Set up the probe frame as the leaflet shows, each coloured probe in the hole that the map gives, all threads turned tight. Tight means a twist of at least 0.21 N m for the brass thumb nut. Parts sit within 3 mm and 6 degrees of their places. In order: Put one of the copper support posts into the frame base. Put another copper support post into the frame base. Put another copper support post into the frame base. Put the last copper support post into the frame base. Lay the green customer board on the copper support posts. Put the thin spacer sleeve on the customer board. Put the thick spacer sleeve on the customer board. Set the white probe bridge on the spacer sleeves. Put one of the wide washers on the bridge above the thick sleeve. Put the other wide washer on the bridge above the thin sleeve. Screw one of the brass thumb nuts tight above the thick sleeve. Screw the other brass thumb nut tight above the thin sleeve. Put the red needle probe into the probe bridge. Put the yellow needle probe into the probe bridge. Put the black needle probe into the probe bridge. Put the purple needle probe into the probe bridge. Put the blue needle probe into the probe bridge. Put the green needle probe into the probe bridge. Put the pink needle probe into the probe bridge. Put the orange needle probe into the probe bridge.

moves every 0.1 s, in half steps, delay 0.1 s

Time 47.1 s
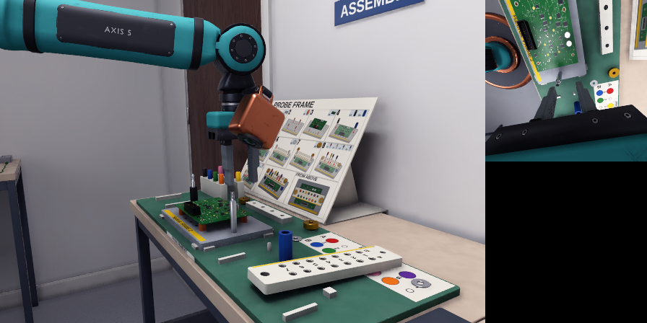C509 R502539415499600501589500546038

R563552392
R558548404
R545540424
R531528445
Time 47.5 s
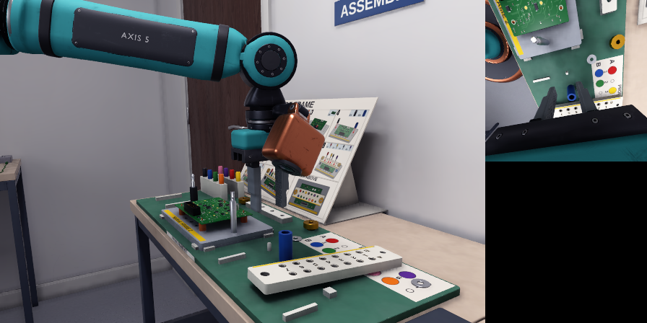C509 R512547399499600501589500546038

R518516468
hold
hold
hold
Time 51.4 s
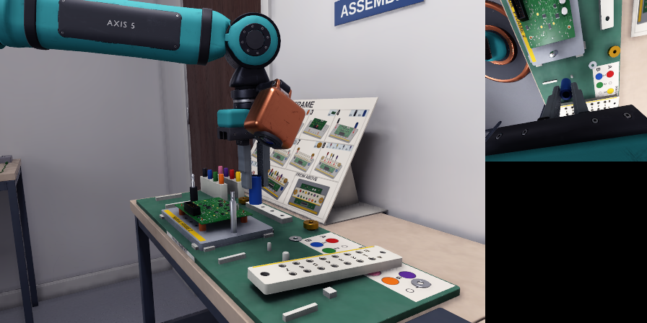C509 R502535410500600500589500546021

R450476558
R460492544
R469502534
R481504521
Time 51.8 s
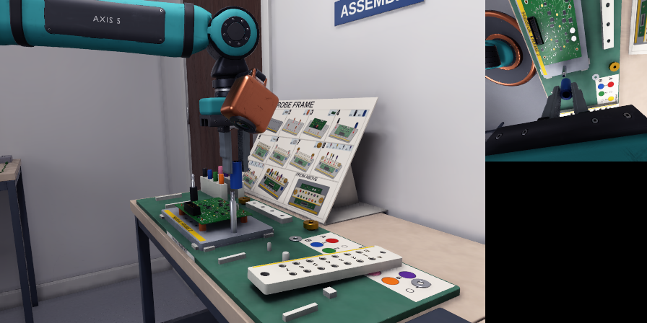C509 R496533418500600500589500546021

hold
hold
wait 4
R499506499
R497516500
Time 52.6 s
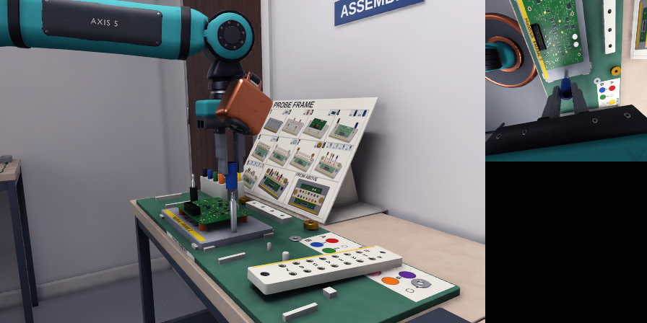C509 R495533419500600500589500546021

R497528500
R497538500
R499554499
R499566499
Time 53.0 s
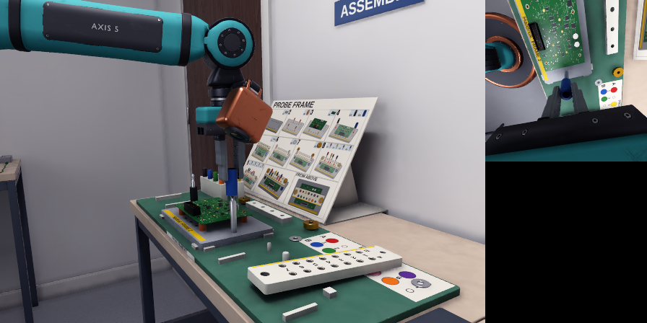C509 R494537419500600500589500546021

R499574499
R497574500
R497562500
R497546500
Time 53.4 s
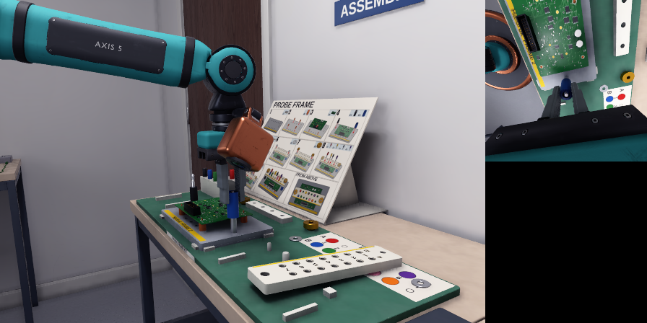C509 R495548419500600500589500546021

R497526500
hold
hold
hold
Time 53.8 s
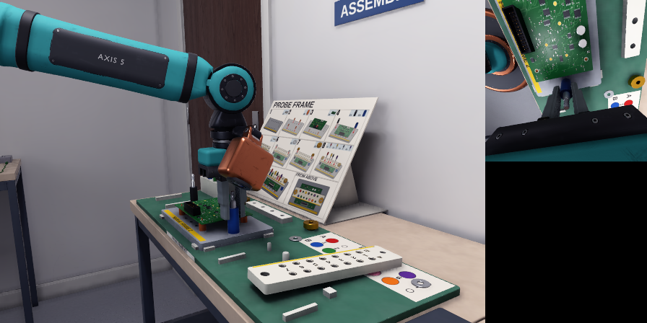C509 R495554419500600500589500546021

R497500500500500500517
hold
hold
R499498499
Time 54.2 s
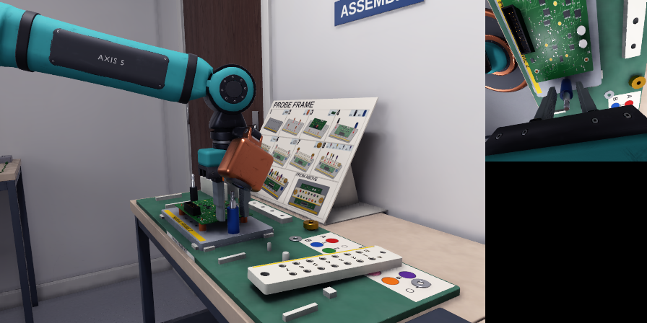C509 R494555419500600500589500546038

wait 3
R499478499
R497456500
R497424500
R499406499
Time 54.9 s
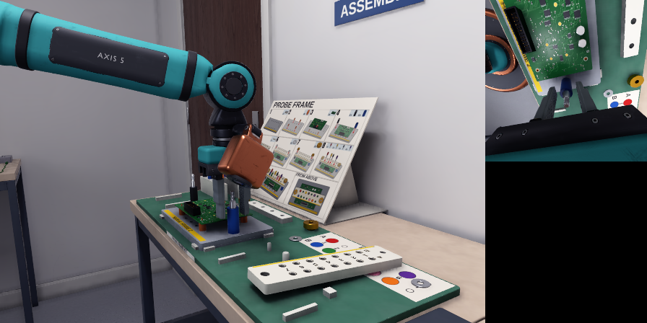C509 R494551419500600500589500546038

R507410490500508500500
R519432476500520500500
R539474454500544500500
R556510435500568500536
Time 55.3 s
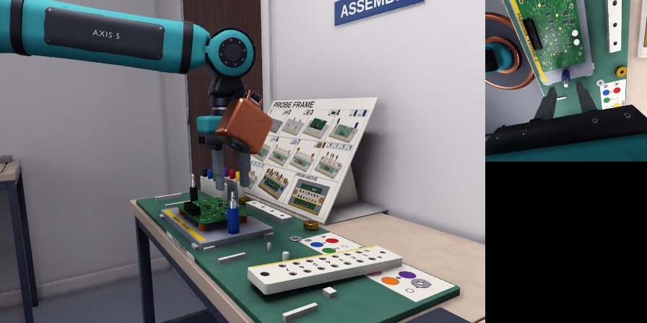C509 R495539418500600500590500543038

R570534417500590500500
R575544412500606500500
R575548412499614499500
R574546413499618499500
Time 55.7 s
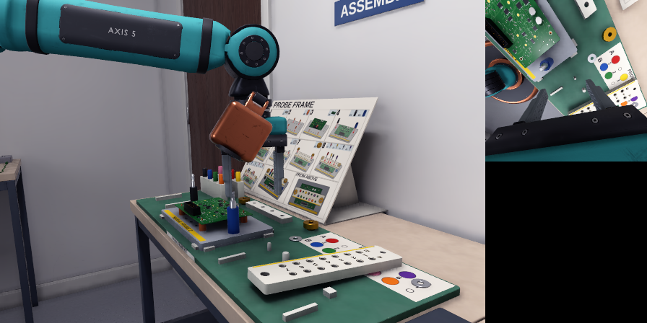C509 R506542407500600501600500500074

R575546412499620499500
R575546412500618500500
R575546412500608500500
R570544417500594500500
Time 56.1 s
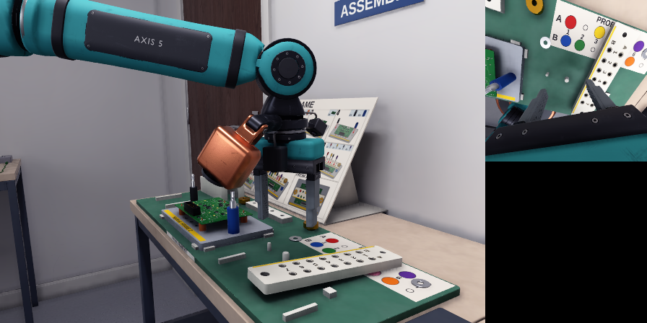C509 R520551391500600500574500433074

R556536432499570499500
R539526451499548499500
R520514472
R509504487500512500500
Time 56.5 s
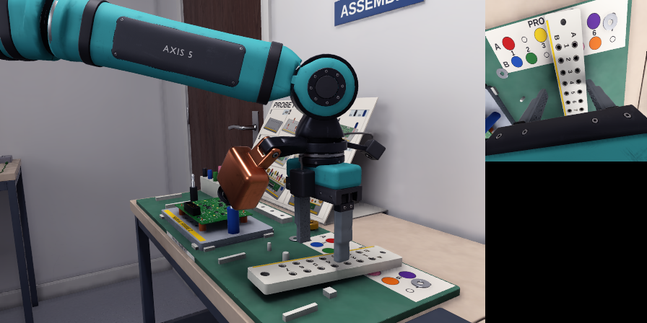C509 R529557380500600500543500410074

R501500496
hold
hold
hold
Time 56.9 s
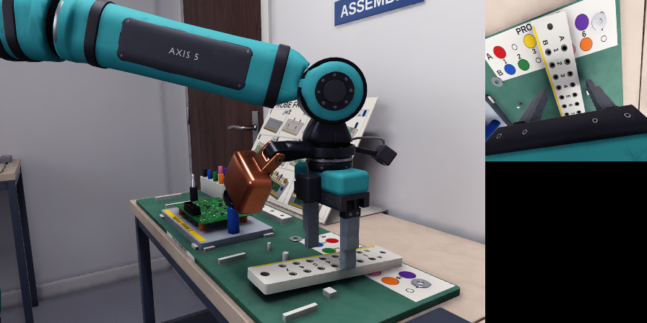C509 R530558379500600500540500408074

hold
R499506501496500504500
R499514501493500510500
R499522501
R497524500
R494516500500500503500
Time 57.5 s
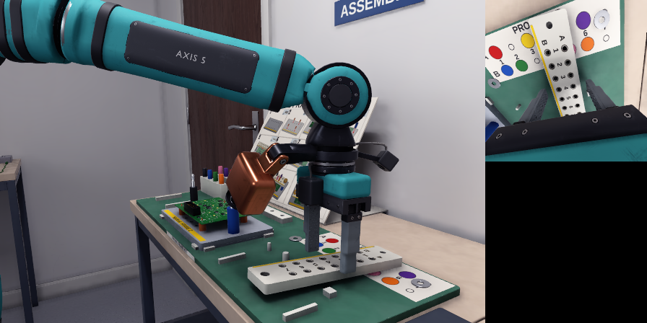C509 R530560379496600498540500408074

hold
R497502500
hold
R499498501500500500460
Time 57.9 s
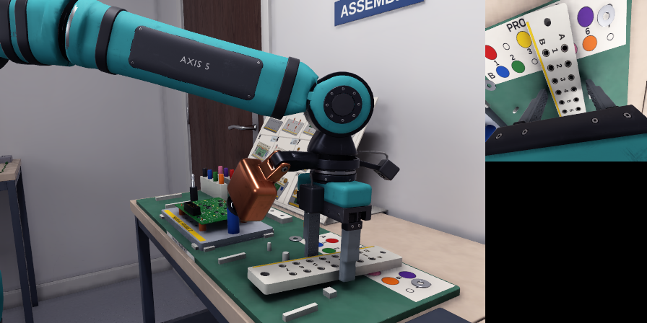C509 R530562379495600498540500408074

R499498501500500500460
R499498501500500500460
R497498500500500500490
R497498500500500500490
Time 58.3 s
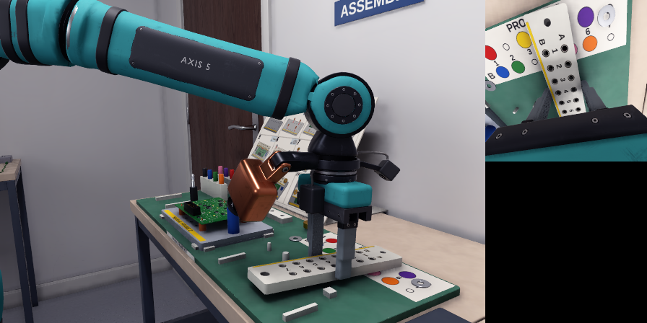C509 R530562379495600498540500408056

R497498500500500500490
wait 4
R497478500
R495458506499498499500
R480436525499486499500
R459422552500472497500
R440420578501452499500
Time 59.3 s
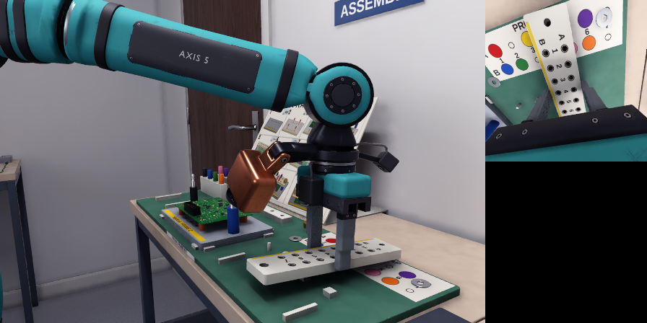C509 R529558380495600498542500409056

R425424597503438497500
R420434606501424499500
R417438609503416497500
R416440610503408500500
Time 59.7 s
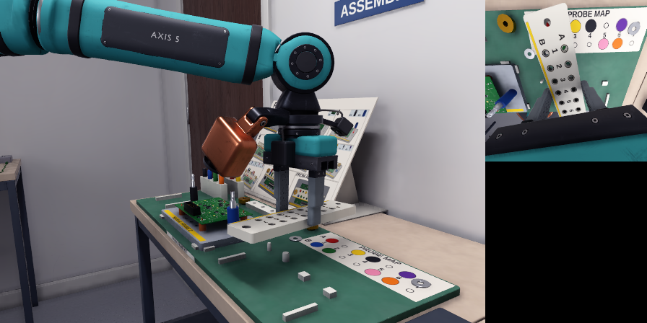C509 R519546394497600497567500426056

R415444612503404500500
R412456615503400500500
R409470618504398498500
R408482619506400500500
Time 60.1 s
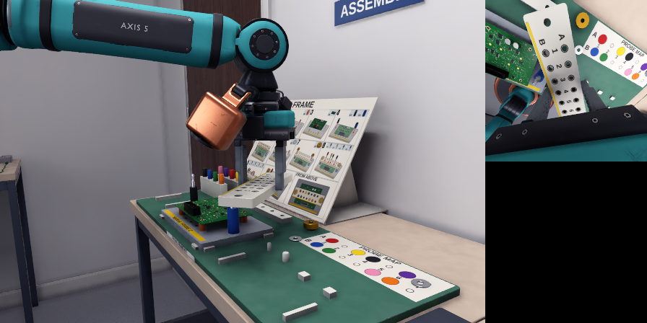C509 R506538412499600496595500470056

R408492619506404500500
R413502613504416501500
R420508603504430501500
R437512581504450501500
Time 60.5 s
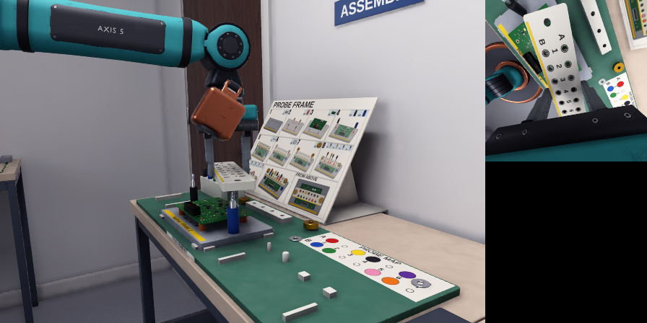C509 R491536430501600498597500523056

R456512557503466500500
R473510532501482501500
hold
R495500506
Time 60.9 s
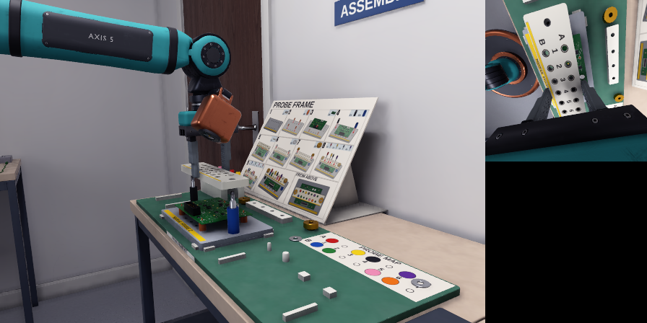C509 R483539441500600500589500545056

hold
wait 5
R500496497
hold
hold
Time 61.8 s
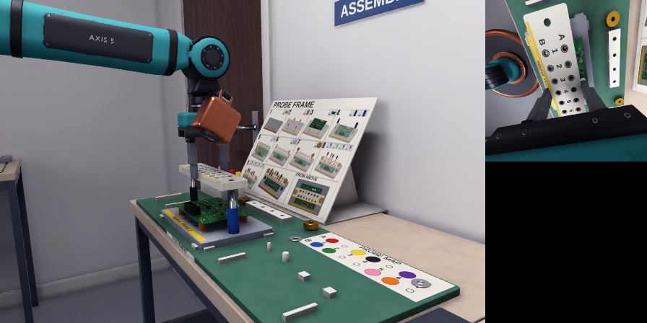C509 R483539442500600500589500546056

hold
hold
R497504500
R497512500500498500500
R497520500
